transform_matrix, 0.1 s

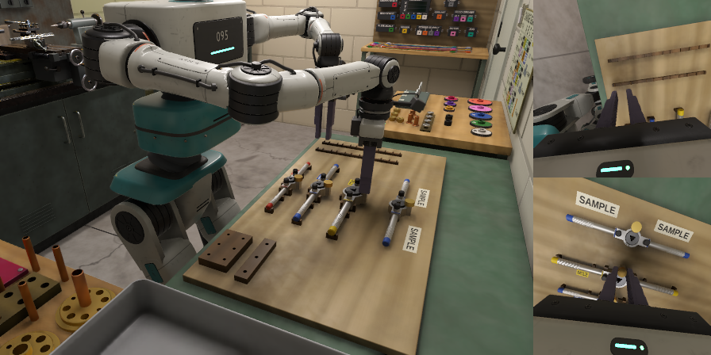R 505 24 67, 0 -1 -100, 16 -99 1, 20. L 315 277 77, 0 0 -100, 100 2 0, 21. Base. Camera 656 -789 483, -40 80 -45, 89 45 0
right matrix: 0.986 0.165 0.000 0.505 0.165 -0.986 -0.005 0.024 -0.001 0.005 -1.000 0.067; gripper: 0.020
left matrix: -0.019 1.000 0.000 0.315 1.000 0.019 0.000 0.277 0.000 0.000 -1.000 0.077; gripper: 0.021
base: 0.000 0.000 0.000

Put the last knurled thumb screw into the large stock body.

right matrix: 0.948 -0.318 -0.003 0.505 -0.318 -0.948 -0.005 0.024 -0.001 0.005 -1.000 0.066; gripper: 0.012
